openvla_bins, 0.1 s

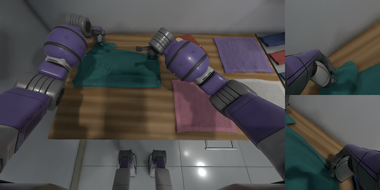R 53 -208 627, 0 38 92, 1 -92 38, 0, tips 16 47 120, 21 58 124, 4 58 123, -13 57 122. L -228 -291 665, 0 38 92, -1 92 -38, 0, tips 16 -44 121, 21 -57 124, 4 -55 124, -12 -55 122. Base. Head 0 66. Camera 1262, 0 -41 -91

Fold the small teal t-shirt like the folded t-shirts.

128 129 128 128 128 128 0 128 129 128 128 128 128 128 128 128 128 127 128 128 129 128 128 128 128 0 128 128 128 128 129 128 129 129 129 128 128 128 128 128 128 128 128
